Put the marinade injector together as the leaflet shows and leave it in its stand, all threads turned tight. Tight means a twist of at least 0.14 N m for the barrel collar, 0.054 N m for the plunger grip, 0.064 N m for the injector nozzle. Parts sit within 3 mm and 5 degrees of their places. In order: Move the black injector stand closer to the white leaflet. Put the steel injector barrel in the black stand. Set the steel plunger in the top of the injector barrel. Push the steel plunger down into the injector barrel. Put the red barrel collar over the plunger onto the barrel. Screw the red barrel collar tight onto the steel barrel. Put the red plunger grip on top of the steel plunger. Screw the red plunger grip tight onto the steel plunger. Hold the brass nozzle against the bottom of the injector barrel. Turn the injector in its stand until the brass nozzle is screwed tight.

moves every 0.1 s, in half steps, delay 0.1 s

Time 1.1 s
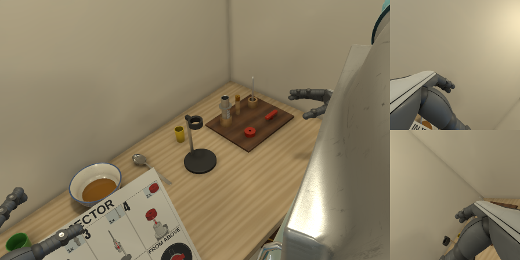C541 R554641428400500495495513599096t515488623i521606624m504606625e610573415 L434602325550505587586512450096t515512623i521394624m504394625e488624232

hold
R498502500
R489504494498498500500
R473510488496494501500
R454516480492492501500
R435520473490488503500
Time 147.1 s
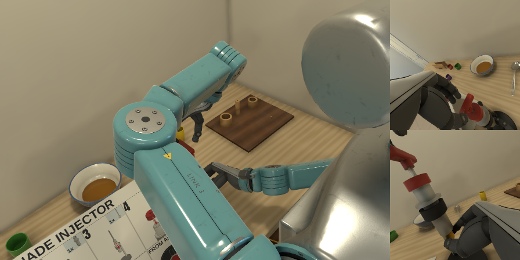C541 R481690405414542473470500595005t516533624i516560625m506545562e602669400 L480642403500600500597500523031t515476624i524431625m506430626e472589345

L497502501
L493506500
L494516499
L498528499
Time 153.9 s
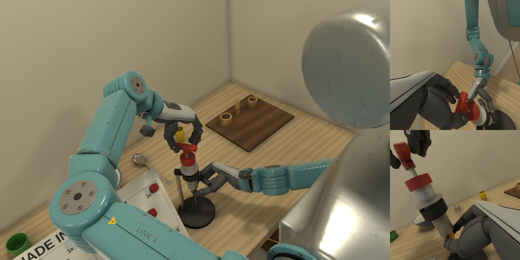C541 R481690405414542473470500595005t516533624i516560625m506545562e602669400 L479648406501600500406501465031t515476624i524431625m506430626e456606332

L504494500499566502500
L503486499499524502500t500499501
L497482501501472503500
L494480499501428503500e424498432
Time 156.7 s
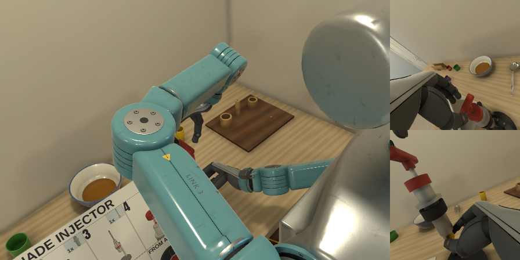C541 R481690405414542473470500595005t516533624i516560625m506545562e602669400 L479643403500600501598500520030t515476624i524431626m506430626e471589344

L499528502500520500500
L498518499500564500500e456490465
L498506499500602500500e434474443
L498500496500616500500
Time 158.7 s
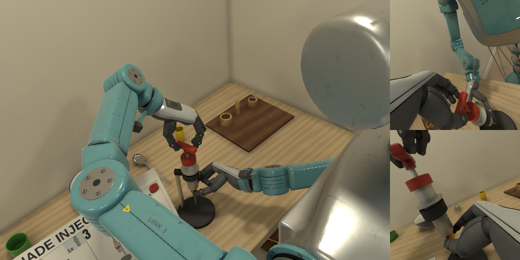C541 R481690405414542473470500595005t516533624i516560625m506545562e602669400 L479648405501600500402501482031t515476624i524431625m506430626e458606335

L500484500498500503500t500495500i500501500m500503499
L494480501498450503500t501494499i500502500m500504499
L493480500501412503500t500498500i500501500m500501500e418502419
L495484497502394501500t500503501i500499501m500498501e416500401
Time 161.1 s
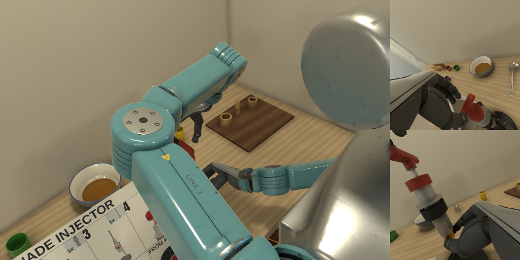C541 R481690405414542473470500595005t516533624i516560625m506545562e602669400 L480642403500600500598500519030t515476625i524431625m506431626e471589344

L494508501
L493518500
L496528500500502500500
L499524502500534500500
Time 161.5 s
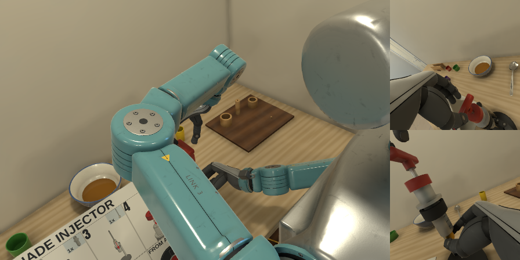C541 R481690405414542473470500595005t516533624i516560625m506545562e602669400 L479645403500600500598500519030t515476625i524431625m506431626e470591344

L499514502500578500500e448488458
L498504499500608500500e430478438
L499502497500616500500
L500500500501616498500e429494421
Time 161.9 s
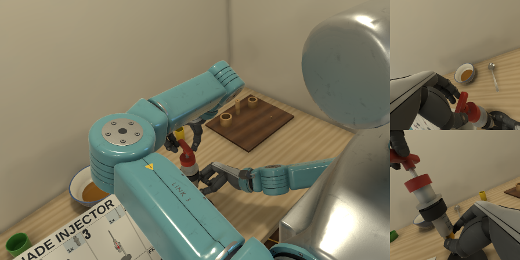C541 R481690405414542473470500595005t516533624i516560625m506545562e602669400 L478648404500600500592500462031t515476625i524431625m506431626e458588333

L501500503499616497500
L499498502500616500500
L499500502500612500500e457514436
L498500503501604498500t499499499e474506455
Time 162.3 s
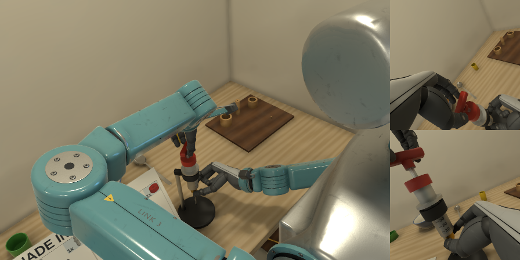C541 R481690405414542473470500595005t516533624i516560625m506545562e602669400 L479648404500600499533500406031t515476625i524431625m506431626e446590318

L499498506501592498500
L499498506501586498500
L500500504500584500500
L500500504500586500500e509570524
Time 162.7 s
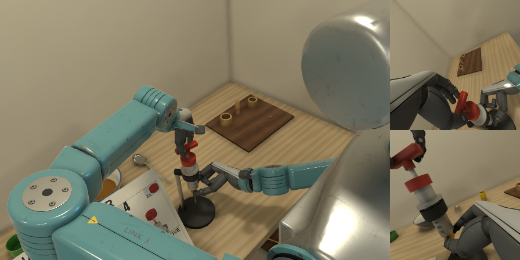C541 R481690405414542473470500595005t516533624i516560625m506545562e602669400 L479648405500600499467500406030t515476624i524430625m506431626e444595316

L502500504500590500500e523584543
L503502502500598500500t500500501
L503502502500606500500
L505500503502602501500
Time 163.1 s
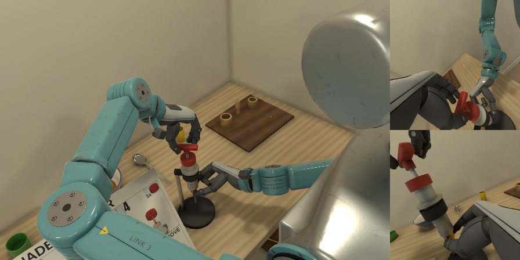C541 R481690405414542473470500595005t516533624i516560625m506545562e602669400 L479648405500600499415500447031t515476624i524430625m506431626e452607328

L504500500502592501500
L503496499501572503500
L503488499
L497482501500488504500
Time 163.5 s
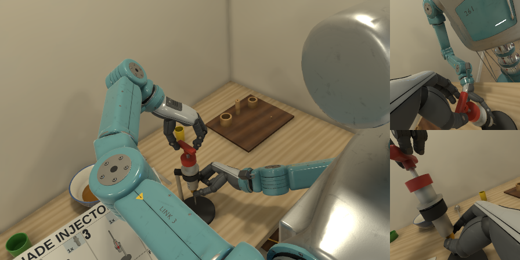C541 R481690405414542473470500595005t516533624i516560625m506545562e602669400 L480647405501600500400501503031t515476625i524430625m506431626e465604341

L493480500499440502500t500499499e437500442
L494480499500408500500e414502414
L495484497500392500500e419500403
L498490496500388500500e435486411
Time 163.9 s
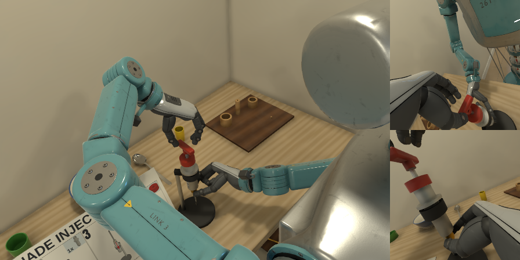C541 R481690405414542473470500595005t516533624i516560625m506545562e602669400 L479643405499600499409499458030t515475624i524431625m506431626e451604327

L499494497501394498500
L500498496501402498500
L499500497501406498500
L499500497501408498500e497450486
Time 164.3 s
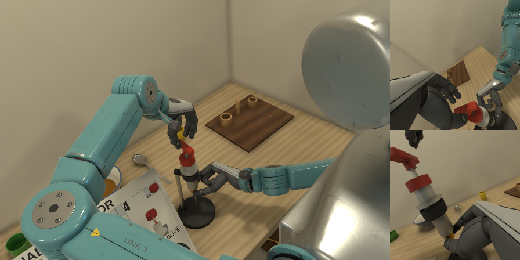C541 R481690405414542473470500595005t516533624i516560625m506545562e602669400 L478642405500600499455499411030t515475624i524431625m506431626e444600317

L500498496501408498500
L500498496500402500500
Rt501513497 L502500497500394500500
L503500499500388500500e544474565
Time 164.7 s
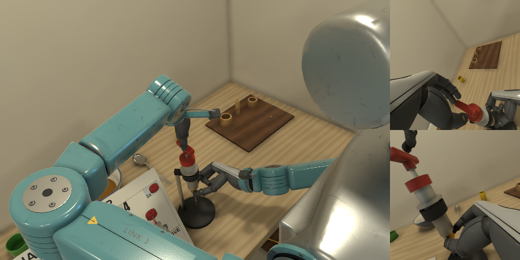C541 R481690405414542473470500595005t516533624i516560625m506545562e602669400 L478643404500600499530499405030t515475624i524431625m506431626e447590320

L503500499500386500500
L504500498500384500500
L504500498500384500500e573500580
L506500499499384502500e580496576
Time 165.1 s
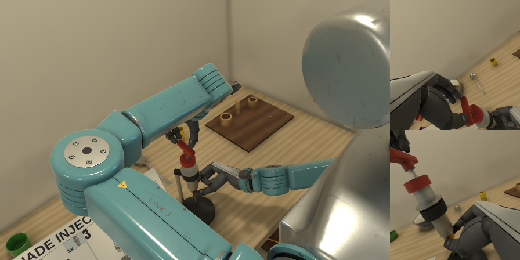C541 R481690405414542473470500595005t515533625i516560625m506545562e602669400 L479642403501600501590499457030t515475624i524431625m506431626e460588335

L507498500499392502500
L507500497499432502500
L502502497498474499500
hold
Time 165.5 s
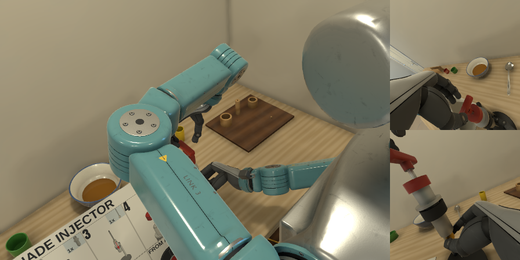C541 R482690405414542473470500595005t515533625i516560625m506545562e602669400 L480642403500600500598500518030t515475624i524431625m506431626e470589344

L500500500500500500500
hold
L498504499
L495510497
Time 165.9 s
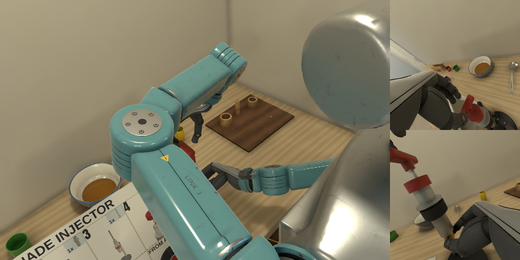C541 R481690405414542473470500595005t515533625i516560625m506545562e602669400 L480642403500600500598500518030t515475624i524431625m506431626e470589344

L495522497
L498530499500508500500
L499522502500548500500e468496476
L499510502500590500500e442480450
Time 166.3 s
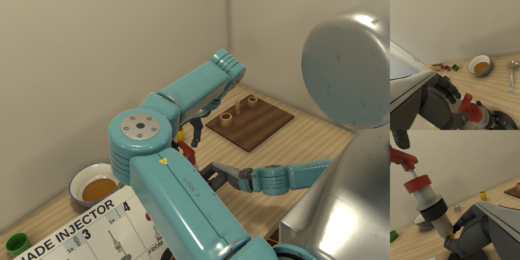C541 R481690405414542473470500595005t515533625i516560625m506545562e602669400 L479647403500600500599500512030t515475624i524431625m506431626e467591342

L497502501500612500500e427478431
Rt503514495 L497502501500616500500
L499500502501616498500
L501500503499616497500t500500501e440508423
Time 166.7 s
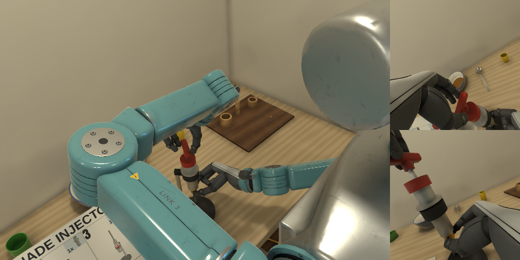C541 R481690405414542473470500595005t515533624i516560625m506545562e602669401 L478648403500600500578500437030t515476624i524431625m506431626e452589327

L498500503500612500500
L498498503501608498500e465506443
L500498504501598498500
L499498506501588498500
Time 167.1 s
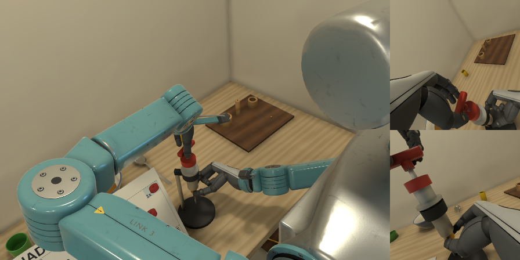C541 R481690405414542473470500595005t516533624i516560625m506545562e602669400 L478648404500600499509499400031t516476625i524430625m506431626e445590316

L499500506501584498500t499499499
L500500504500586500500e503532511
L501500503500586500500
L502498504500590500500
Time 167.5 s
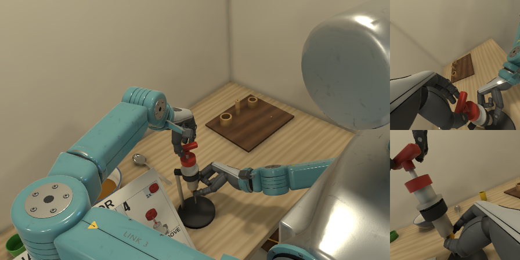C541 R481690405414542473470500595005t516533624i516560625m506545562e602669400 L478648405500600499449499414030t515476624i524430625m506431626e445597318

L503500502500600500500
L505500503500606500500e560520582
L506500501502600501500
L504500500502592501500
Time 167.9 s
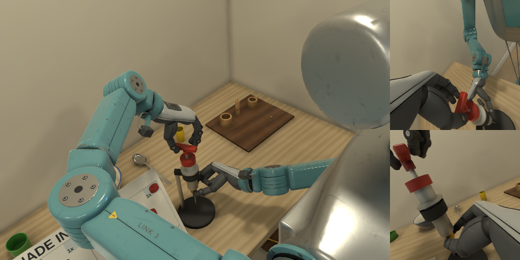C541 R481690405414542473470500595005t516533624i516560625m506545562e602669400 L479648405500600499405500468030t515476624i524430625m506431626e456603333

L503500499500570500500i500501501
L503500499499536502500
Li500501500
L498500499
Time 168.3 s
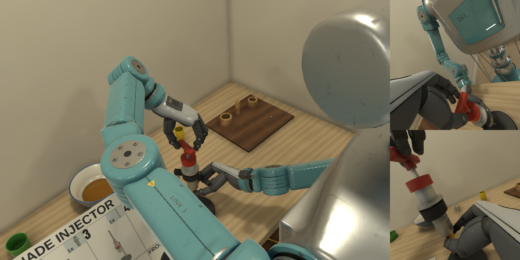C541 R481690405414542473470500595005t516533624i516560625m506545562e602669400 L480648405501600500400501508030t515476624i524431626m506431626e466602342

Li500500499
hold
Rt503520493i504480492m500500501 L498500499499482502500t500505500i500494500m500495500
Rt503524491i505476489 L498500496500450500500t500513500i500487500m500489500e434504440
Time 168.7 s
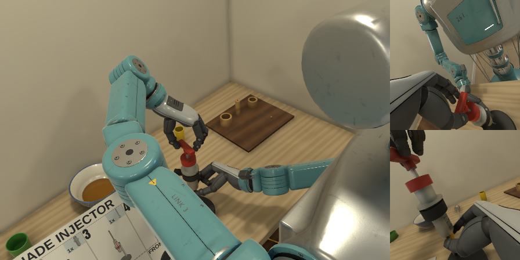C541 R481690405414542473470500595005t516533624i516560625m506545562e602669400 L480648406500600499400500506031t515476624i524430625m506430626e465602341

Rt503525490i505475488 L497500493500424500500i500489500
L499498494500408500500t500507500i500494500
Ri505475489 L501498498501402498500e434482412
L503498499503402499500
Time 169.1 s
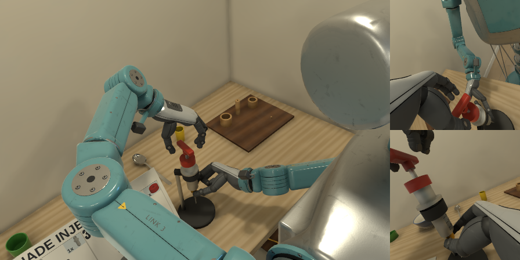C541 R481690405414542473470500595004t516533624i516559625m506545563e602669400 L479648405499600499412499452053t515487624i524419625m506420626e449601324

L501502498503410499500
L501524498501442498500
L500544500
L500550500
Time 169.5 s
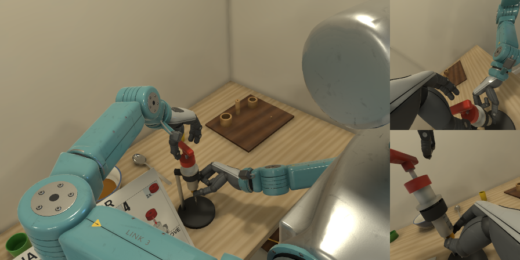C541 R481690405414542473470500595004t516533624i516559625m506545563e602669400 L479651404500600499448499415053t515487624i524419626m506420626e445598317

L500540500
L501522498
hold
L500502500
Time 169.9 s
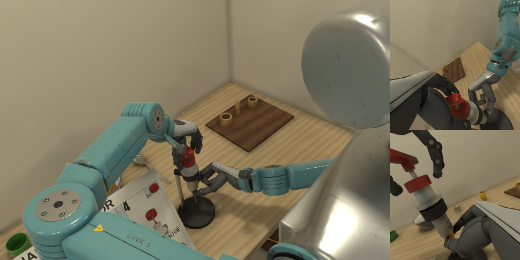C541 R481690405414542473470500595004t516533624i516559625m506545563e602669400 L479658404500600499448500415053t515487624i524419626m506420626e445601317

hold
L500500500t500496500i500503500m500503500
Lt500494500i500505500m500505500
Li500505500m500505500
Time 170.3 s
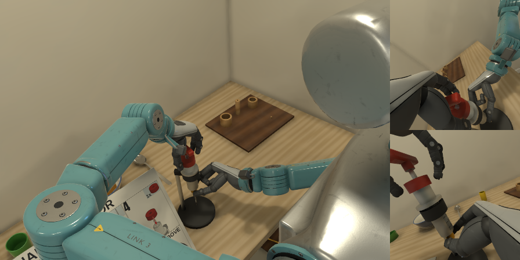C541 R481690405414542473470500595004t516533624i516559625m506545563e602669400 L479658404500600499448500415050t515486624i524421626m506421626e445601317

Lt500495500i500505500m500505500
Lt500496500i500506500m500505500
Lt500496500i500505500m500505500
Lt500496500i500506500m500505500
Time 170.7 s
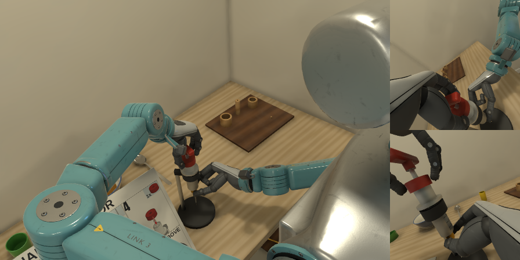C541 R481690405414542473470500595004t516533624i516560625m506545563e602669400 L479658404500600499448500415038t515480624i524428626m506427626e445601317

Lt500501500i500506500m500506500
Lt500498499i500502499m500502499
Lt501491498i499503499m500503498
Lt502483497i499504499m500504498
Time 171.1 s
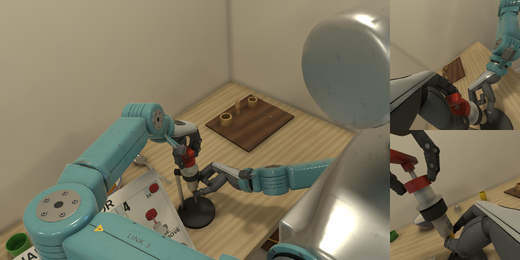C541 R481690405414542473470500595004t516533624i516559625m506545563e602669400 L479658404500600499448500415035t515481624i524431625m506431626e445601317

Lt502482497i499506499m500506498
Lt501484497i499508498m500507498
Li499509498m500509498
hold
hold
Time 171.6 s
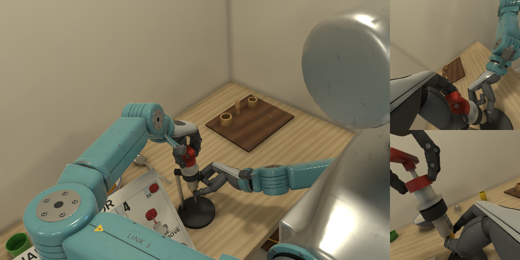C541 R481690405414542473470500595004t515533624i516560625m506545563e602669400 L479658404500600499448499415033t515478624i524430625m506430626e445601317

L500500500500528500500
L500500500500556500500
L500500500501568498500e521526534
L500500500500570500500
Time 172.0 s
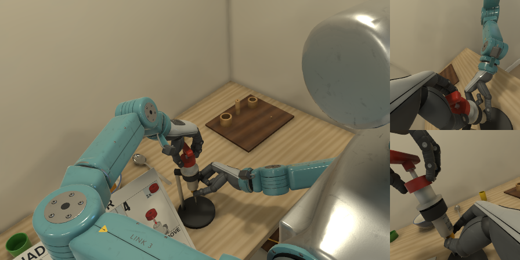C541 R481690405414542473470500595004t516533624i516559625m506545563e602669400 L479658404500600499424500435032t516478624i524431625m506431626e447606321

L502500501502570501500
L503500499500566500500
L503500499500542500500t498484496m500507497
L500500500500518500500
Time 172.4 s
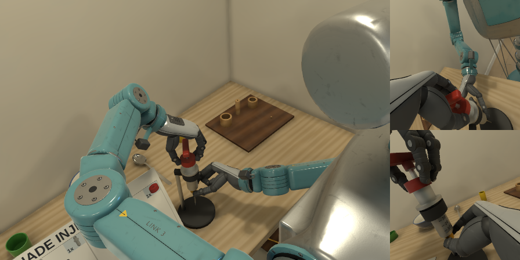C541 R481690405414542473470500595004t517533624i516559625m506545563e602669400 L480658404500600499404500473032t517478624i524430625m506431626e455608331

hold
hold
R500502500t501520493i503482493 L500504500t497488498i499506499m500505499
R500506500t500507498i501494498 L500508500t499496500i500502500m500502500
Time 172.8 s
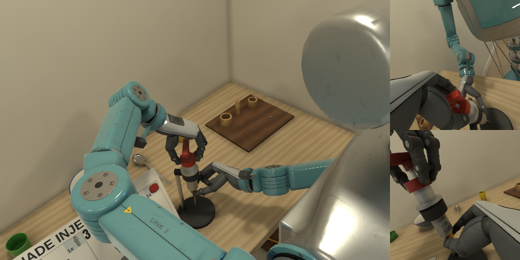C541 R481690405414542473470500595004t517533624i516559625m506545563e602669400 L479658404500600499403500474033t517478624i524430626m506431625e455608332

Rt500499500i500501500 Lt500501500i500499500m500499500
Rt500499500i500501500 Lt500501500i500499500
Rt500498500i500501500 Lt500502500i500498500m500498500
R500502500t500498500i500501500 Lt500502500i500498500m500498500
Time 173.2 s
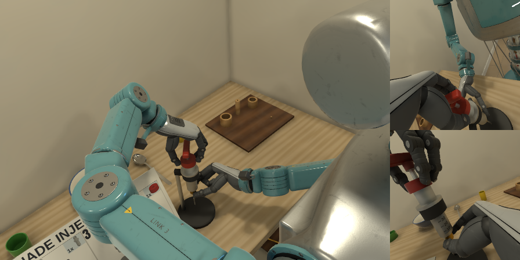C541 R481691405413542473470500595008t516530625i515561625m506545563e602669400 L479659404500600500403500474037t517480625i524428626m506429626e455609332

Rt500494500i500505500m500499502 Lt500506500i500494500m500493500
Rt500492500i500511500m500498504 Lt499508500i500491500m500490500
Rt499493500m500499503 Lt498506500
Ri500505500m500500507
Rm500500506
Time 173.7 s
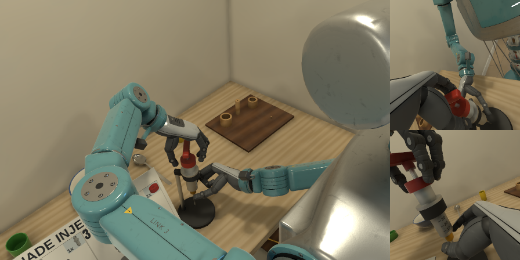C541 R481691405414542473470500595020t516523625i515571625m506543567e602669400 L479659404500600499403500474053t516487625i524419626m506419626e455609332

Rm500500506
hold
hold
R524488508m500500501 L500470500
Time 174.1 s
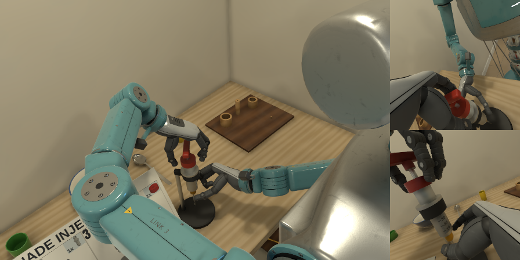C541 R481691405414542473470500595020t516522625i516571625m506543573e602669400 L479659404500600500403500474054t516488625i524419626m506418626e455609332

R547476515e546480528 L500440500
R562466525501496498500 L502418501e497452501
R565460531503490495500 L502414497e498448496
R565456536504486493500 L503416488500496500500
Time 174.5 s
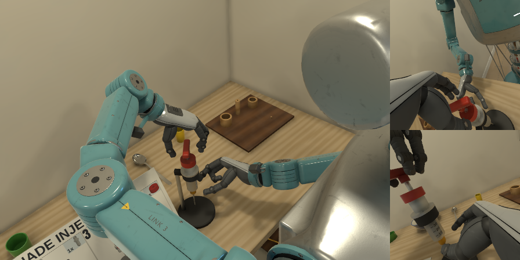C541 R491686409415543471468500595020t516522625i516571625m507543574e614662409 L479646404500600500403500475054t516488625i524419626m506418626e455600332

R563456535503484492500 L507424474500492500500
R557464530503486492500 L512446446500484500500
R544470525503488495500 L519468427500480500500
R522484514502494497500 L518484426500480500500e453488419
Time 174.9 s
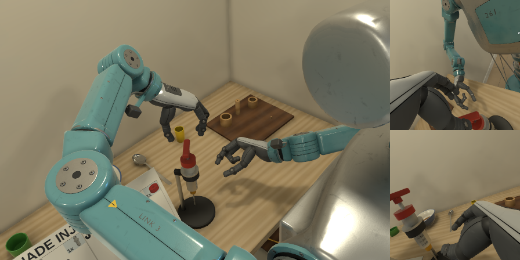C541 R504678415420549464459500591020t516522625i516571625m507543574e625647420 L481632397499600500406499467054t516488625i524419626m506418626e447595320

R507494504 L515488441498484499500e470486439
L508494468
L504498490499498497500
hold
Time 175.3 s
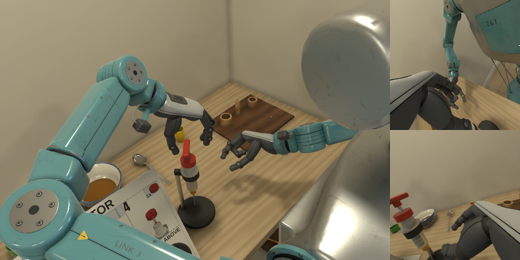C541 R506676416421550463457499590020t516522625i516571625m507543574e626646420 L484630386499600500409499458054t516488625i524419626m506418626e443593312

L500500500
R500500500 L500500500500500500500
hold
L500500500
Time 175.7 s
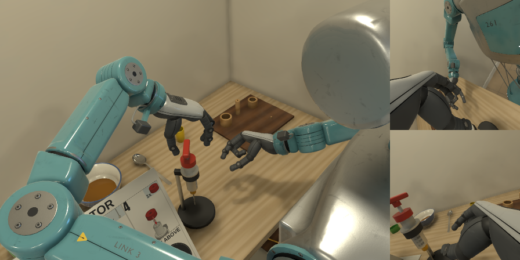C541 R506676416421550463457499590020t516522625i516571625m507543574e626646420 L484630386500600500409500458054t516488625i524419626m506418626e443593312

hold
hold
hold
hold
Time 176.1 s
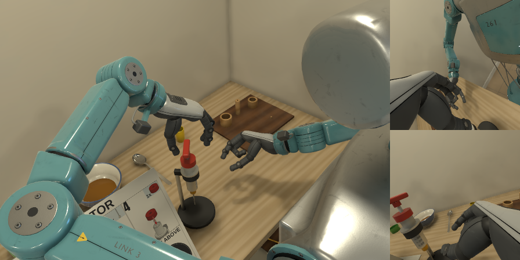C541 R506676416421550463457499590020t516522625i516571625m507543574e626646420 L484630386500600500409500458054t516488625i524419626m506418626e443593312

hold
hold
hold
hold
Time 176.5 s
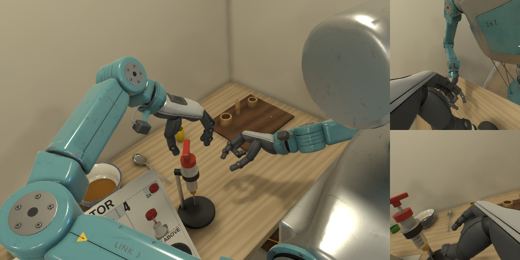C541 R506676416421550463457499590020t516522625i516571625m507543574e626646420 L484630386500600500409500458054t516488625i524419626m506418626e443593312

done
